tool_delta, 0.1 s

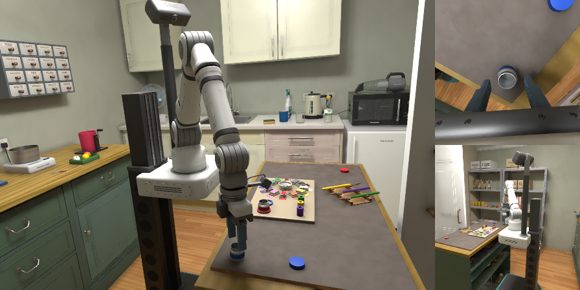R 22 418 651, 0 100 1, 35 1 -94, 54. Base. Camera 486, -2 24 97, 100 7 0

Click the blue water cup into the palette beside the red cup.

R500500508
